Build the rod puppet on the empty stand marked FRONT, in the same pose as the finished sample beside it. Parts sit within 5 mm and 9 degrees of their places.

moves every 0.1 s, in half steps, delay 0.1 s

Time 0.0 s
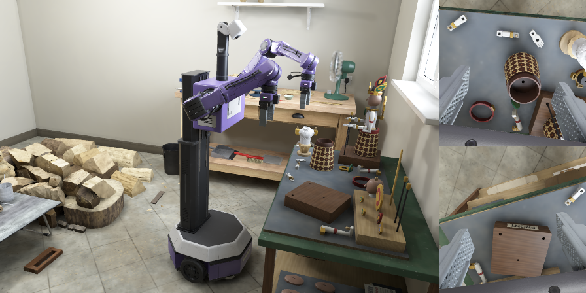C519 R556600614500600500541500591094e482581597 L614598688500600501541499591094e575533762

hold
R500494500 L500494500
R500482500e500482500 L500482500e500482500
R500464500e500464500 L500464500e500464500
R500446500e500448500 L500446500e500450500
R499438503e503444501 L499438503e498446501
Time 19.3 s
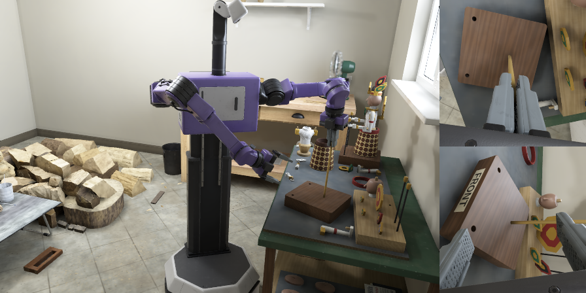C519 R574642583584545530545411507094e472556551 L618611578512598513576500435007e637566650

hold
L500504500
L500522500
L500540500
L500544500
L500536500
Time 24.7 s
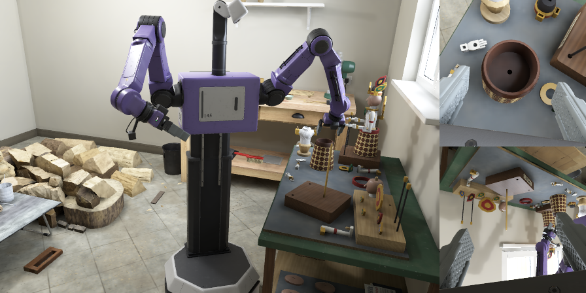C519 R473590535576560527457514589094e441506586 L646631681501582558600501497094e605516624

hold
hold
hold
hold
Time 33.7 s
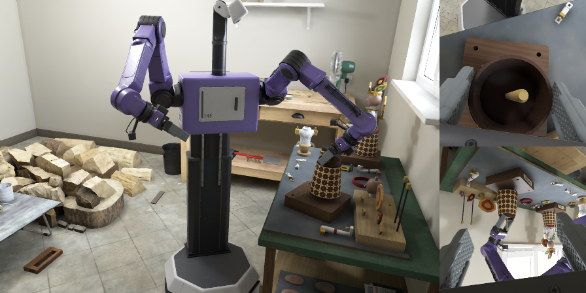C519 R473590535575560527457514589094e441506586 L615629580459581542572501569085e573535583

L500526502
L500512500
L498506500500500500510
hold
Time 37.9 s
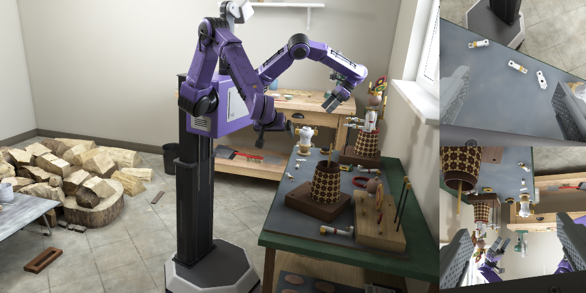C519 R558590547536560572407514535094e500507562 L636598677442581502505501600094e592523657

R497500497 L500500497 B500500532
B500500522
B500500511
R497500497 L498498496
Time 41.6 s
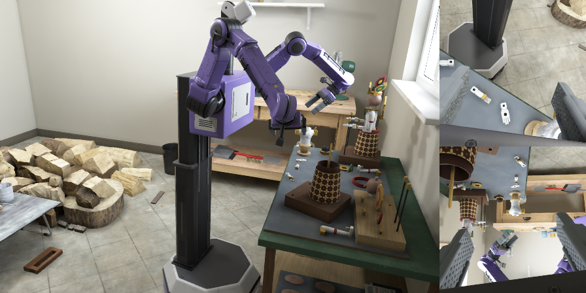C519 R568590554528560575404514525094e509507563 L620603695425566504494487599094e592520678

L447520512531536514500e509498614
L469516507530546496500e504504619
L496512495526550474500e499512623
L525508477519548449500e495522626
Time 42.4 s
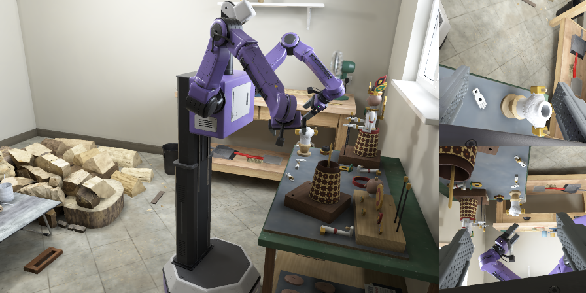C519 R568590553528560575404514525094e509507562 L616608691456574551523455586094e593525718

L546474402450466433500e495568588
L538468411448460448500e495566574
L529466426450460462500e494560560
L523468442458466474500e494550545
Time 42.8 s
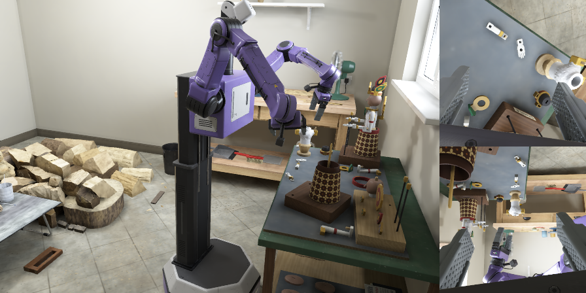C519 R568590554528560575404514525094e509506562 L625604674489596524493475597094e592535734

L516474458467474484500e494540533
L510484475479484491500e497526519
hold
L501498496
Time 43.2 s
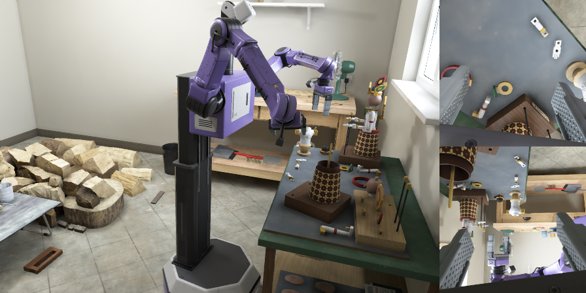C519 R568590554528560575404514525094e509507563 L628600666499600503475497597094e592543741

hold
L500500500500500500500
hold
L504504499500502500460
L526520495500510500460
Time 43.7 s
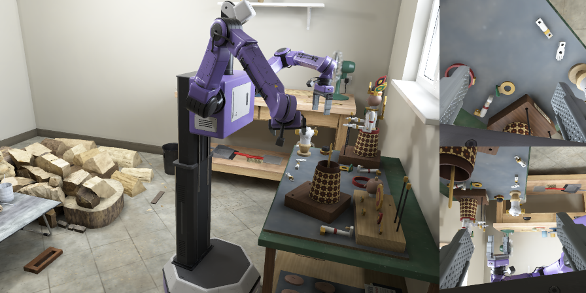C519 R568590553528560575404514525094e509507563 L628599665500600500473500596094e591543741

L553542488500524500460
L582566482499548498481
L602582478499570498500
L608588478499588498500e559538444
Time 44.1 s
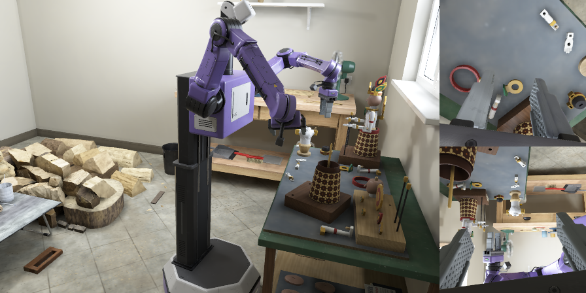C519 R568590554529560575404515525094e509507563 L635605664499600500486500599042e595544737

L604586480499596498500
L597582482499598498500
L592580481499600496500
L590580481499600496500
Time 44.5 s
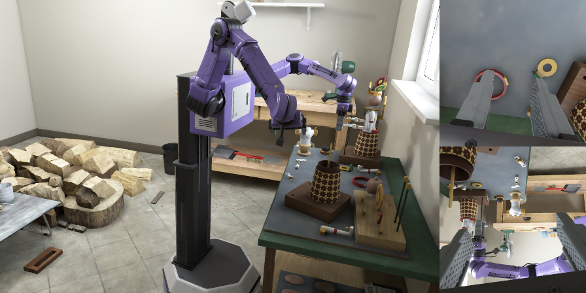C519 R568590554528560575404514525094e509506563 L654620660499600500539500592042e605550727

L592584481499600496500e541560437
L594596480499600496500
L592608481499594498500
L579616485499578498500
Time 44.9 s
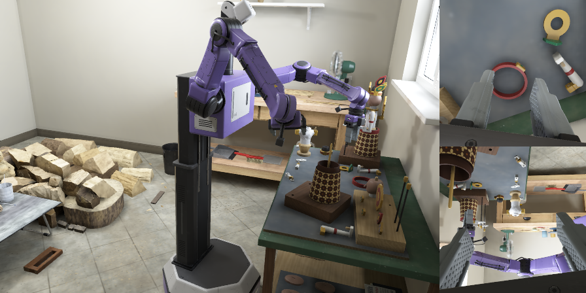C519 R568590553529560575404515525094e509507563 L669634656499600500584500554042e613559715

L557616488499558498500
L533598493499534496500
L513572496
L506540498
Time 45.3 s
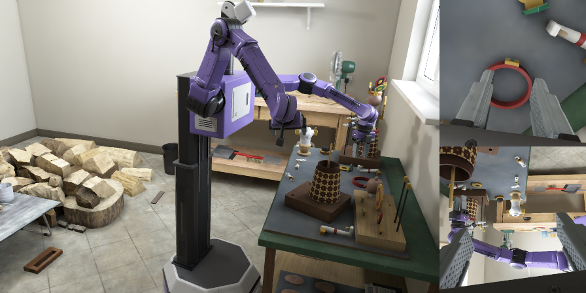C519 R568590553528560575404514525094e509507563 L680654654499600500598501519042e617572701

hold
L500504500
hold
hold
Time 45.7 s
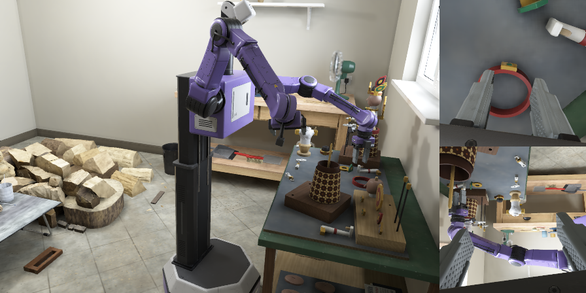C519 R568590553528560575404514525094e509507563 L681659654500600500599500517042e617574700

L498524501e499518498
L496552501e501536489
L494578500
L496586501
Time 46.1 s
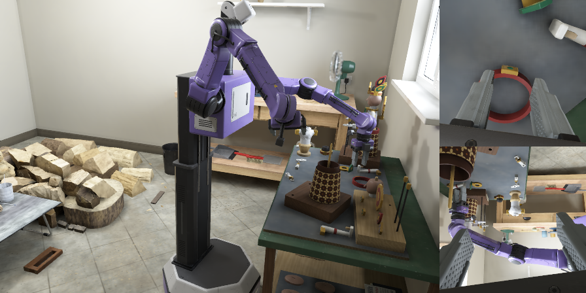C519 R568590554528560575404514525094e509507563 L680664654500600500599500517042e617577699

L498578499
L498562501
L498544501
L500530500
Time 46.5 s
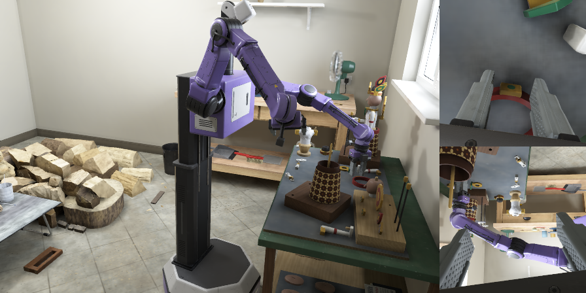C519 R568590553528560575404514525094e509506563 L680677654500600500599500517042e616585695

L500518500
hold
L500502500
hold
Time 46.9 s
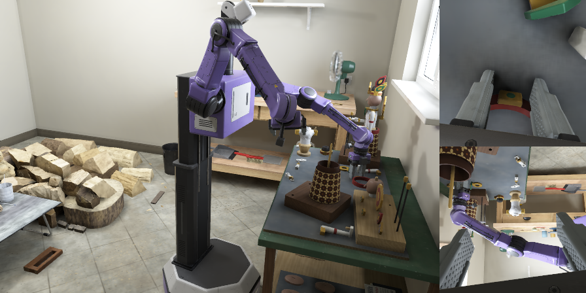C519 R568590553528560575404514525094e509506563 L680680654500600500599500517042e616587693

hold
L500500500500500500460
L500500500500500500460
L500500500500500500469
hold
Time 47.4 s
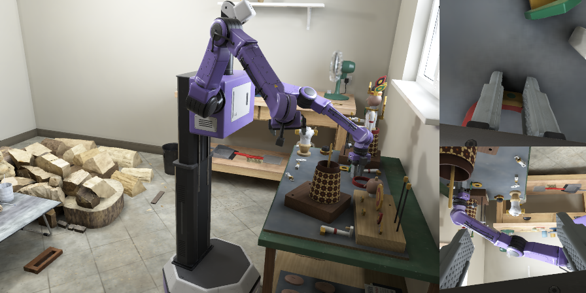C519 R568590553528560575404514525094e509507563 L680680654500600500599500517025e616587693

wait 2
L500472500
L495442497501498502500
L480406481500492500500e508434543
L457386464501482502500e506424546
L435376443500470500500
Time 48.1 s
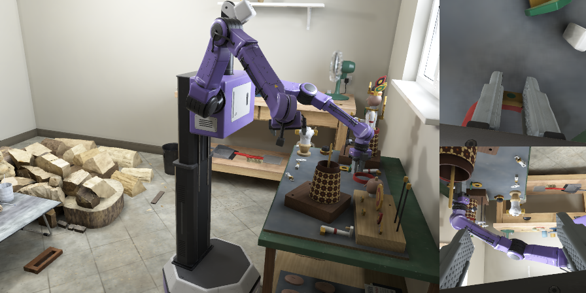C519 R568590553528560575404514525094e509507562 L679672653500600500598500518025e617581697

L419378431501460502500
L410384421499454502500
L404388416499448502500e492420500
L401392413499446502500e490426488
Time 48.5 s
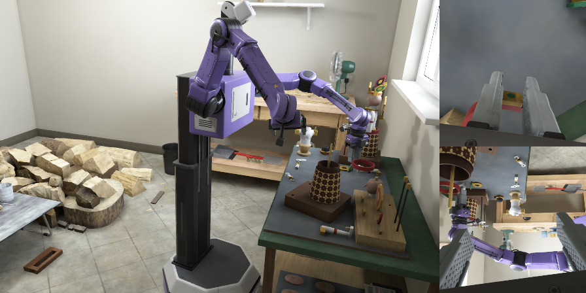C519 R568590554528560575404514525094e509507563 L667651642501600500592499538025e616566703

L399394412501448502500
L397398412501452502500
L397398412501460502500
L396400410499472502500e478432452
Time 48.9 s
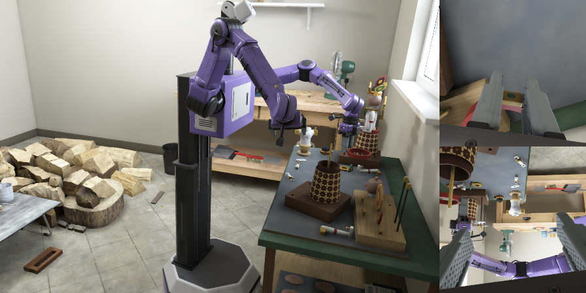C519 R568590554528560575404514525094e509506562 L650633627501600500576499565025e614553700

L396402408501484502500e475438449
L394404409e471442441
L393406407e467444434
L392410407e462446432
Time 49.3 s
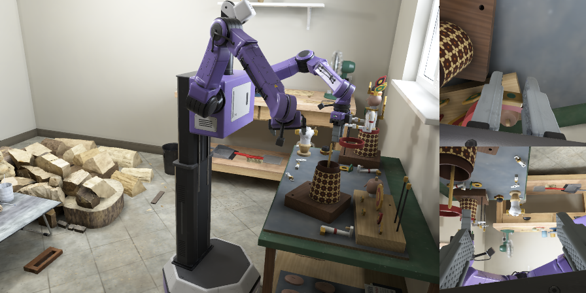C519 R568590554528560575404514525094e509506562 L632616612501600500567499574025e610541691

L392418407e459452428
L399436414e460464430
L412458423
L437502445
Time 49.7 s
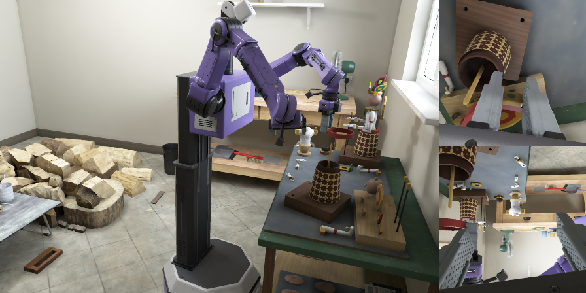C519 R568590553528560575404514525094e509506562 L614601596501600500567499574025e603532678

L461542465
L482578486e511528478
L495592495e519536486
L498590501e520536490
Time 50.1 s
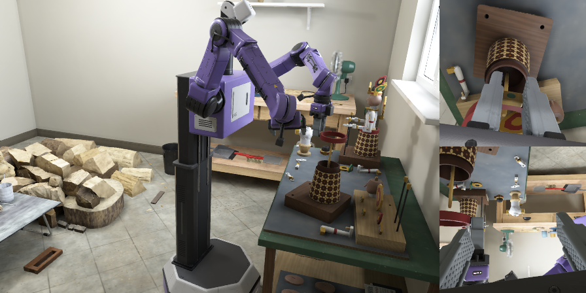C519 R568590553528560575404514525094e509506563 L605606588501600500567499574025e600533670

L500578500e514530490
L498566501e510526491
L498554501e509522493
L501544502
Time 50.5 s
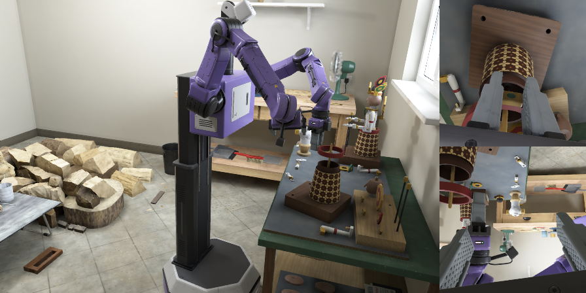C519 R568590553528560575404514525094e509507563 L605620588501600500567500574025e603539668

L502536501
L501524502
hold
hold
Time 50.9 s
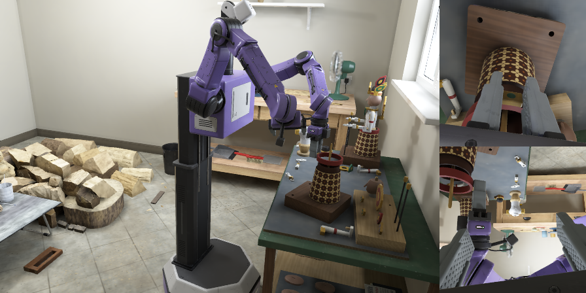C519 R568590553528560575404514525094e509506563 L605627588501600500567500574025e604541667

hold
hold
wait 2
L500506500498498499500
L501514502
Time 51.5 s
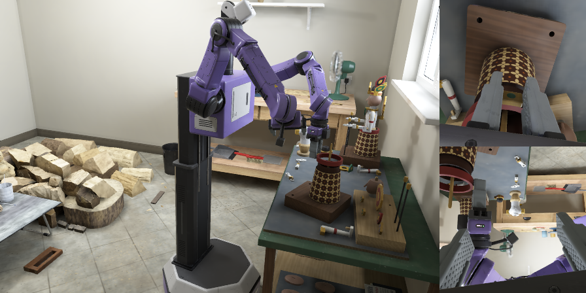C519 R568590553528560575404514525094e509506562 L605627588501600500567500574025e604541667

L501520502
L501520502
L500518500
L498516501
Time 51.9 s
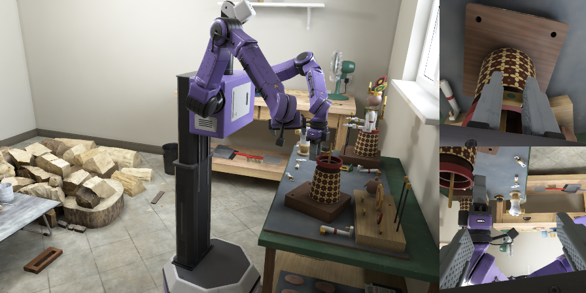C519 R568590553528560575404514525094e509506562 L605631589501600499566500575025e605542667

L498512501
hold
hold
hold
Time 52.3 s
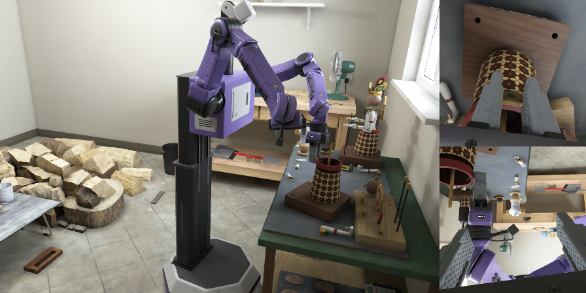C519 R568590553528560575404514525094e509506562 L605632589501600499566500575025e605543666

L500506500
L500510500
L500516500
L500516500
hold
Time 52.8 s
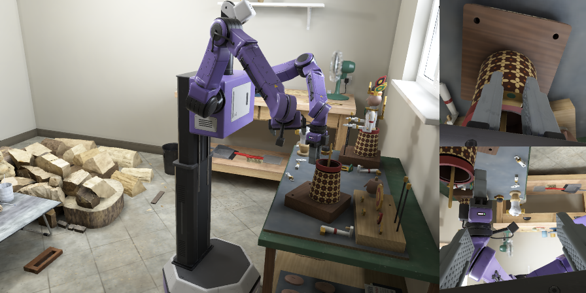C519 R568590553528560575404514525094e509506562 L605634589501600499566500575025e605544666

L500504500500500500511
hold
hold
hold
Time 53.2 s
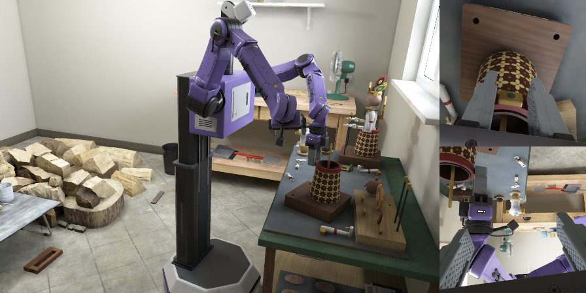C519 R568590553528560575404514525094e509506562 L605635589501600499566500575036e605544665

hold
L501500502
Le505506505
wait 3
L500476500
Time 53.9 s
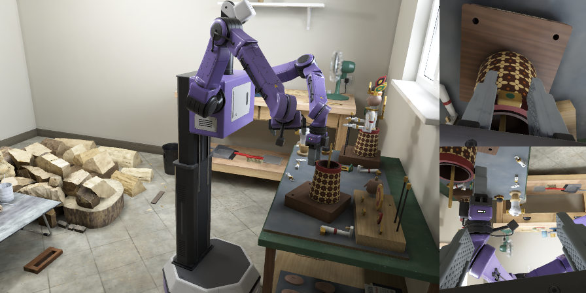C519 R568590553528560575404514525094e509506562 L605635589501600499566500575036e606545666

L499452502
L501430510500502500500
L503422524500506500540e497464542
L511432561500516500540e508468575
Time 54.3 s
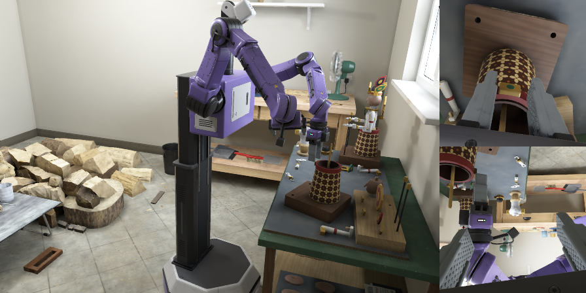C519 R568590553528560575404514525094e509506562 L605629589501600499567500574036e605541667

L517448601500530500540e518476609
L525466636500544500518e522490641
L528478656502558499500e519506661
L529488664502570499500e509526670
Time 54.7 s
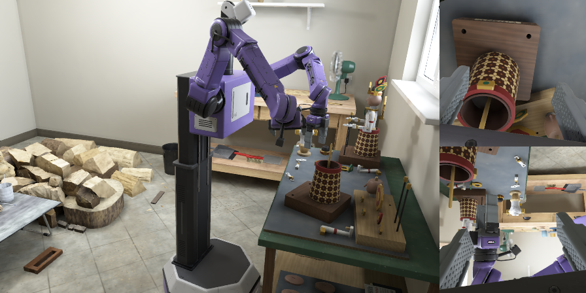C519 R568590553528559575404514525094e509506562 L607619600501600498575500566094e607537684

L529494666504582499500e498542673
L529498664504588499500e483558673
L530500662504594499500e468568669
L530500660504596499500e451578661
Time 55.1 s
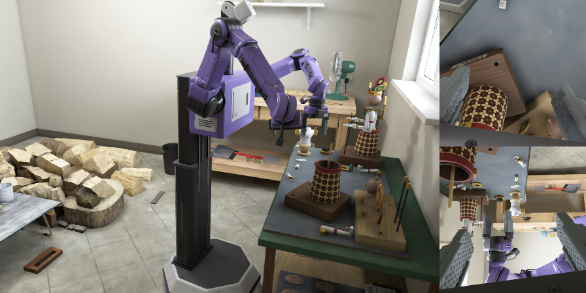C519 R568590553528560575404514525094e509507562 L613617632501600498597499523094e608543715

L528500656504598499500e437586648
L528500654504598499500
L527500652504598499500
L527502652504598499500
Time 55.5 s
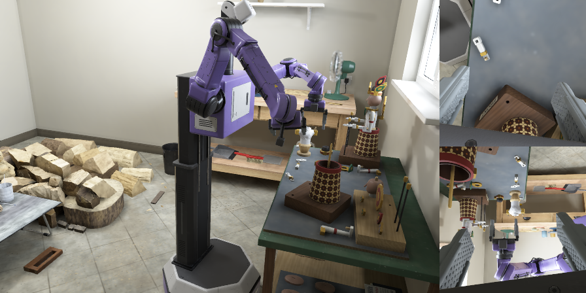C519 R568590554528560575404514525094e509506562 L618616659501600498594499466094e598558741

L527502657504596499500
L528502660504596499500
L529502664504594499500
L531504666504588499500
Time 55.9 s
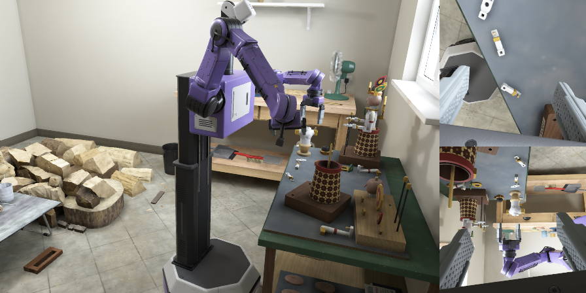C519 R568590553528560575404514525094e509506562 L623616685500600498560499420094e580575757

L530506668504582499500
L531510666504570499500
L529520658502560499500e439548504
L524534632502544499500e451532503
